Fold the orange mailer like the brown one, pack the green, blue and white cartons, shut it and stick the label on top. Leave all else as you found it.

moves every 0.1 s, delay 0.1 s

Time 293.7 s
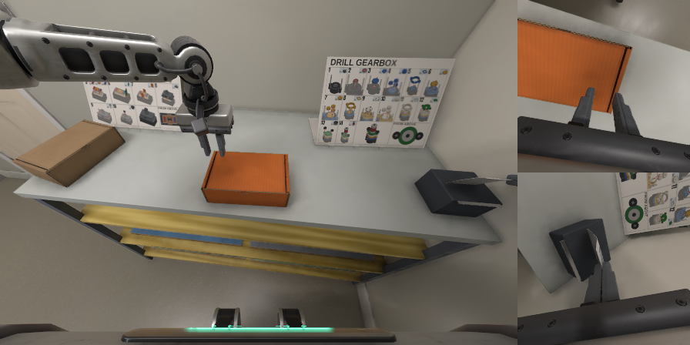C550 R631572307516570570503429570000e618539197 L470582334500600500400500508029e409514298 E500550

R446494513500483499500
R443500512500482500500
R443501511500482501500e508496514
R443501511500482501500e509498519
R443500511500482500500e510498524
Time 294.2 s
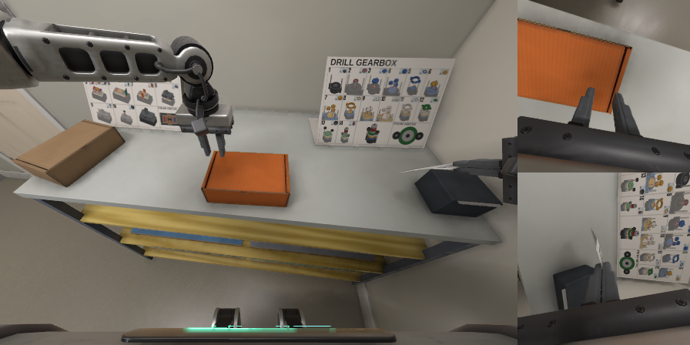C550 R601571314493570571480429568000e622536205 L470582334500600500400500508029e409514298 E500550

R443500511500482500500
R443501510500483500500
R444501510500483500500
R444501510500482500500
R444501510500482501500
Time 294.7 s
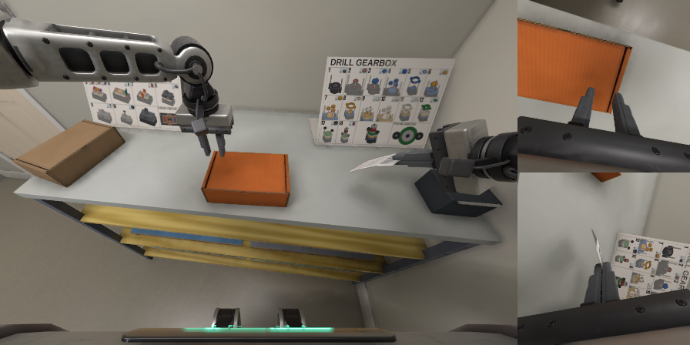C550 R571571319471570565459429558000e627532224 L470582334500600501400500508029e409514298 E500550

R444500510500482501500
R444500509500482500500
R444500509500483500500
R444500509500483501500e487489555
R444501509500482501500e482487555
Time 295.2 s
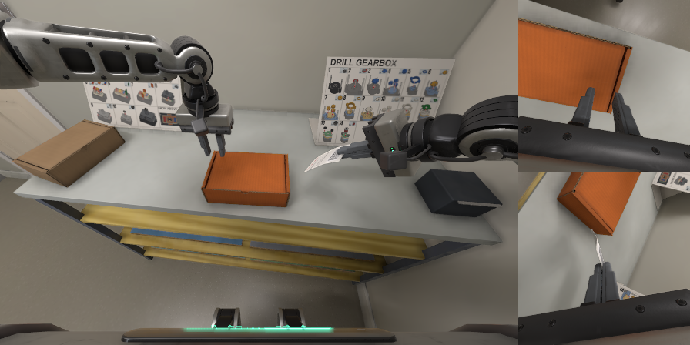C550 R541572325451570552443429542000e625528253 L470582334500600501400500508029e409514298 E500550

R445500509501482500500
R445500508500483500500
R446500508500483500500
R447500508500483500500
R451500507500484500500
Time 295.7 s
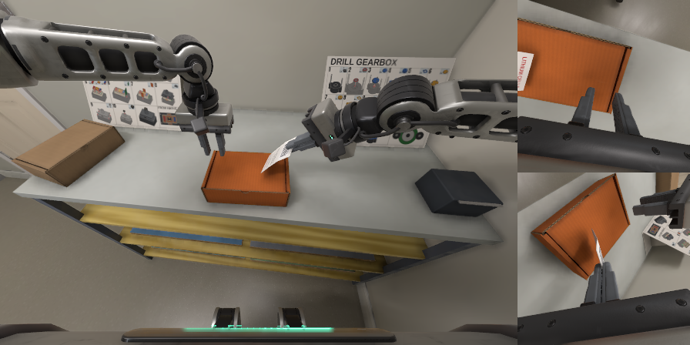C550 R511572329438570534433429522000e610523280 L470581334500600501400500508029e409514298 E500550

R458500506501486501500e469499531
R463501506501488501500e472498525
R465500506500489500500e472503523
R473500504500491500500e477504517
R487500501e488501508
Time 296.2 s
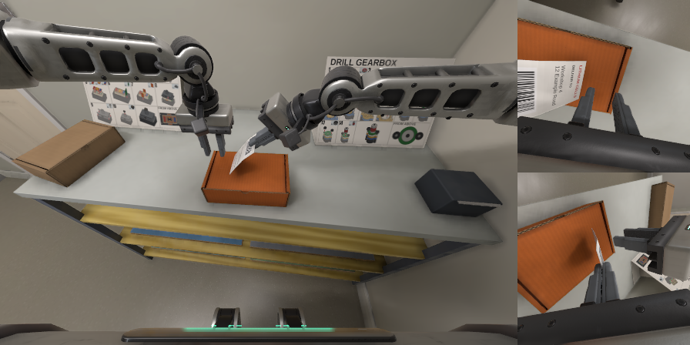C550 R492572332431570520430429506000e595524294 L470582334500600500400500508029e409514298 E500550

R497500500e499501501
hold
hold
R502508501 L504504500
R504517500 L509507499
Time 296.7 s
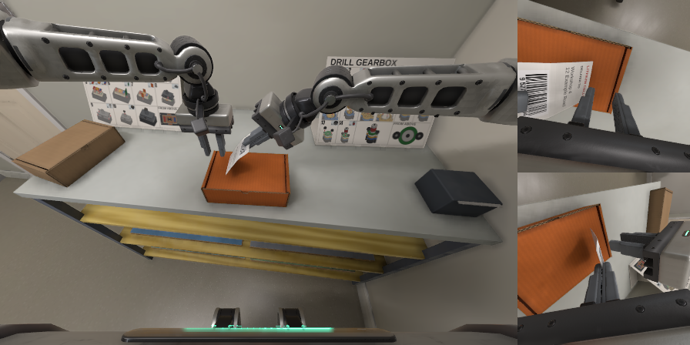C550 R491573333431570520430429505000e595525294 L470582334500600501400500508029e409514298 E500550

R508520500 L513510499
R511518499 L515511499
R512517499 L516512499
R513517499 L516512499
R512518499 L515511499
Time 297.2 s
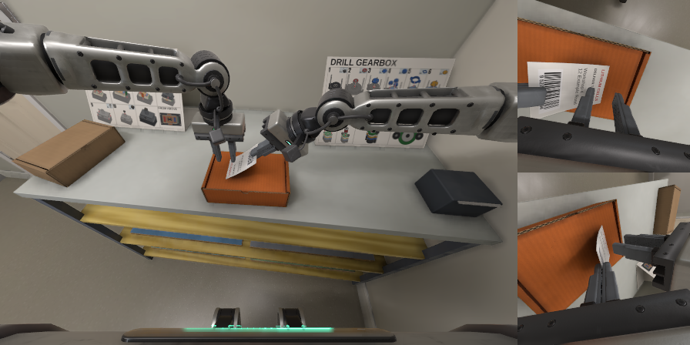C550 R496583332431570520430429506000e598530292 L478588334500600500400500508029e415517302 E500550

R510519499 L513509499
R507520499 L511508499
R506519500 L509506499
R504512500 L505503500
hold
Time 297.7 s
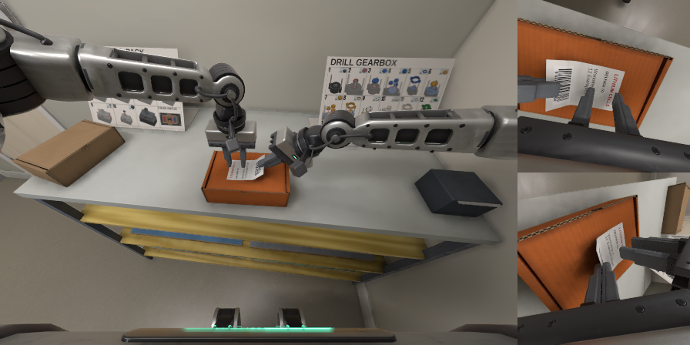C550 R500592332431569519430429505000e600535290 L483592333500600500400500508029e420519304 E500550

R500500500 L500500500
hold
R500500500500500500518 L500501500
L503508500
L505515499
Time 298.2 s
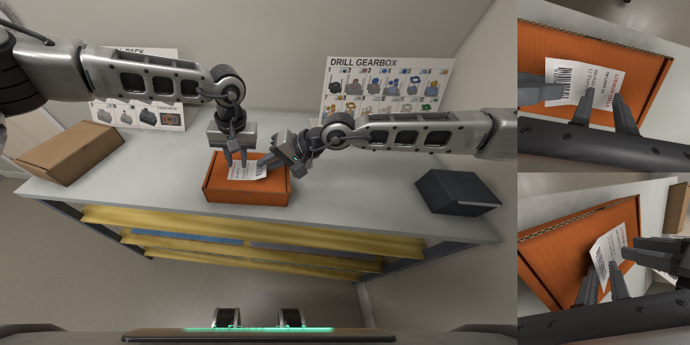C550 R500592332431569520430429505018e600535290 L484593333500600500400500508029e420520304 E500550

L505516499
R501498500 L503513500
R508492498 L501509500e503501501
R517486496499499499500 L500508500
R527483494498499495500e517484486 L502501500
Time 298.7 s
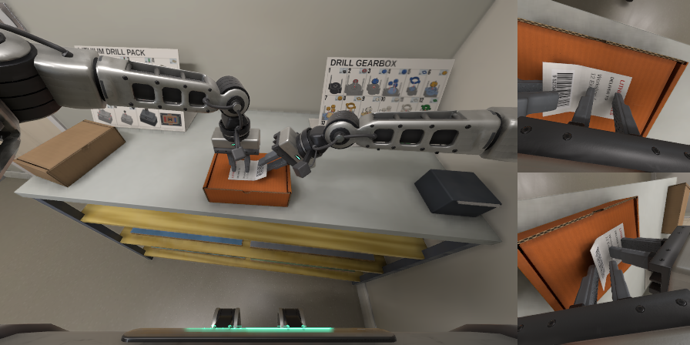C550 R504589331431570519430429505018e603534288 L485597333501600501400501508028e422521305 E500550

R534485491496498490500 L506494500
R540488489495497486500 L520493498
R543489488494497484500 L530496498
R545491488494497483500 L525506498
R544492489494497483500 L512513500
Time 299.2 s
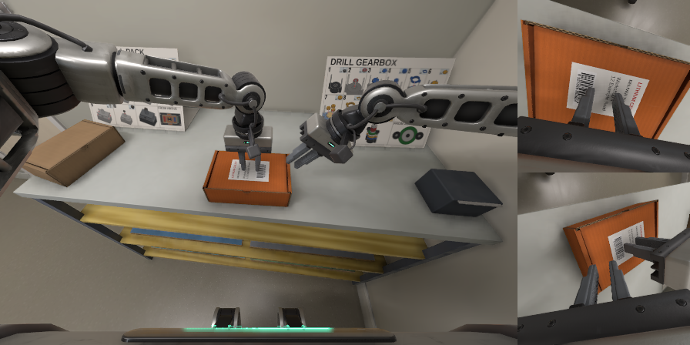C550 R525582325449586510414449507018e611525279 L495596332500600500400500508029e430521306 E500550

R538493490494497485500e507486490 L502511500
R530494493495498487500 L499505499
R518498497 L495491499
L489475500
L474466502
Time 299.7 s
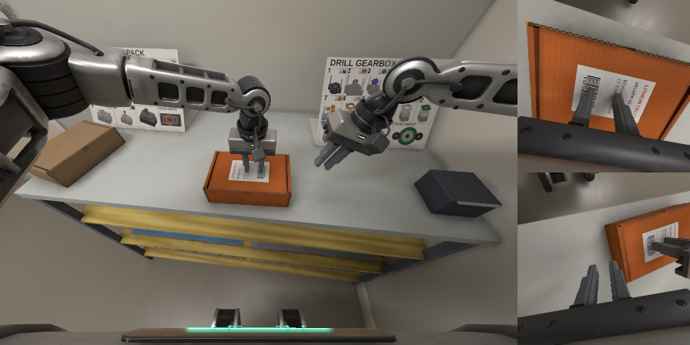C550 R538581322465594503407465508018e613521276 L494593332500600501400500508029e429520306 E500550

R499499500500500499500 L459469502
L452475503
L452478504
L458482503e469490483
L466485502
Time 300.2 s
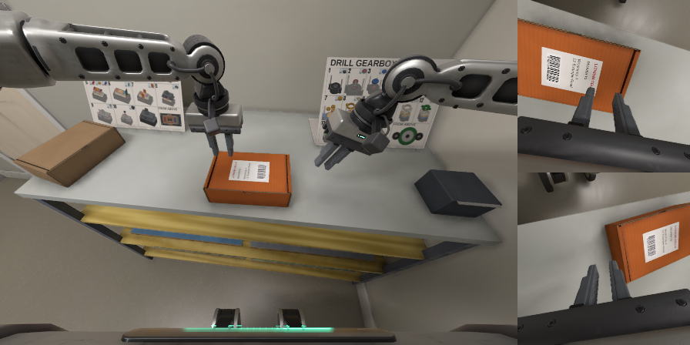C550 R538580322466594503406466508018e613521276 L471579334500600501400500508029e409513298 E500550

L481492501
hold
L499500500
hold
R500500500500500500540 L500500500500500500540
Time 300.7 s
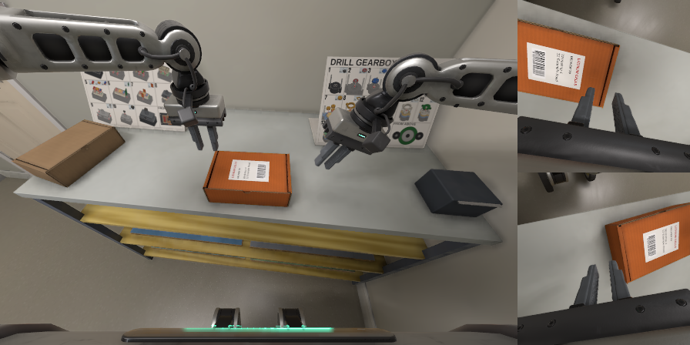C550 R537580322466594503406465508018e613521276 L466577334500600500400500508029e405512296 E500550

R500500500500500500540 L500500500500500500540
R500500500500500500540 L501500500500500500531
R500500500500500500522
hold
hold
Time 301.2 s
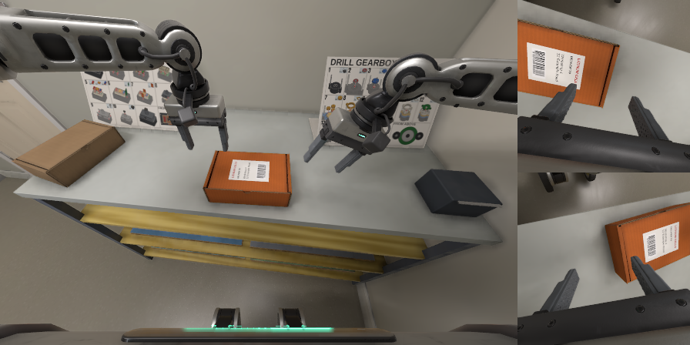C550 R537580322466594503406465508080e613521276 L466577334500600500400500508080e406512296 E500550

hold
hold
hold
hold
hold
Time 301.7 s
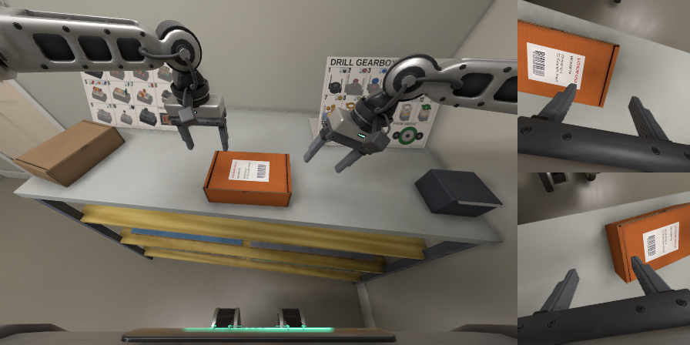C550 R537580322466594503406465508080e613521276 L466577334500600500400500508080e406512296 E500550

hold
hold
hold
hold
hold
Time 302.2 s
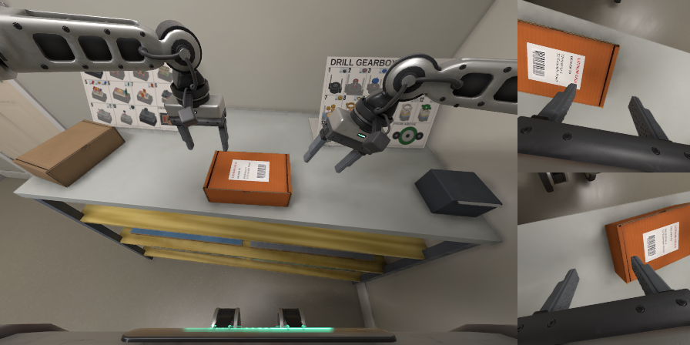C550 R537580322466594503406465508080e613521276 L466577334500600500400500508080e406512296 E500550

done
